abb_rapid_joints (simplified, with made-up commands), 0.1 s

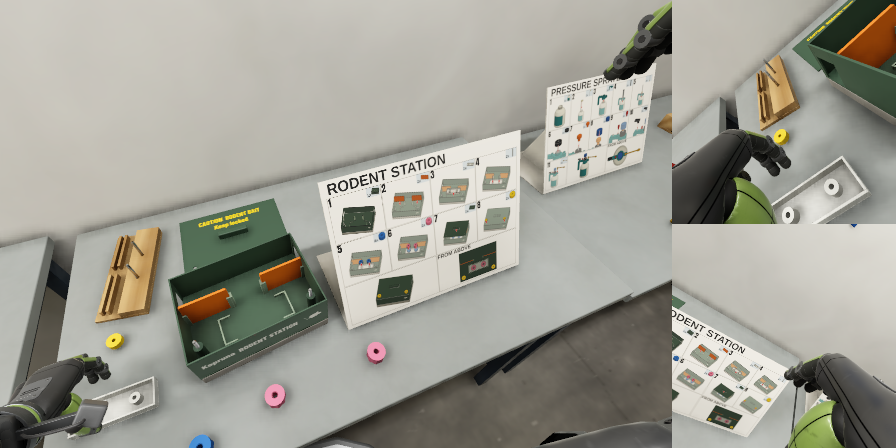R joints 14 99 37 118 104 -99 33, 317 -374 477, 0 0 -100, 100 0 0, 96, tips 15 -12 123, 21 106 124, 4 106 125, -13 107 122, -28 104 102. L joints 82 90 -130 140 5 -57 95, 295 329 60, 1 1 -100, -98 -18 -1, 61, tips 15 -9 124, 24 -85 125, 6 -85 125, -10 -41 66, -21 -39 60. Torso joints 461. Base. Camera 97 -16 627, 64 -13 -76, -20 -98 0
T_ROB_R: MoveAbsJ [14.2,98.8,37.3,117.7,104.0,-98.6,33.2], v10, fine, tool0;
T_ROB_R: g_MoveTo 96.0;
T_ROB_R: Set_thumb [14.9,-12.0,123.1];
T_ROB_R: Set_index [21.1,105.6,124.2];
T_ROB_R: Set_middle [3.9,106.3,125.3];
T_ROB_R: Set_ring [-12.5,106.7,121.6];
T_ROB_R: Set_little [-28.1,104.3,102.2];
T_ROB_L: MoveAbsJ [81.6,90.2,-130.0,140.4,5.1,-56.8,94.6], v10, fine, tool0;
T_ROB_L: g_MoveTo 60.9;
T_ROB_L: Set_thumb [14.6,-8.9,124.0];
T_ROB_L: Set_index [24.1,-84.7,125.4];
T_ROB_L: Set_middle [6.2,-84.8,125.1];
T_ROB_L: Set_ring [-9.8,-40.5,66.1];
T_ROB_L: Set_little [-21.5,-38.9,59.7];
Set_torso [461.2];
Set_base [0.0,0.0,0.0];

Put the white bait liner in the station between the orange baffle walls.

T_ROB_L: MoveAbsJ [81.1,89.4,-130.3,140.2,4.3,-57.1,95.6], v40, fine, tool0;
T_ROB_L: Set_thumb [14.6,-9.0,124.0];
T_ROB_L: Set_index [23.9,-84.2,125.2];
T_ROB_L: Set_middle [6.1,-84.5,124.8];
T_ROB_L: Set_ring [-9.9,-40.4,65.5];
T_ROB_L: Set_little [-21.3,-39.4,59.2];
Set_base [-0.1,0.1,0.0];
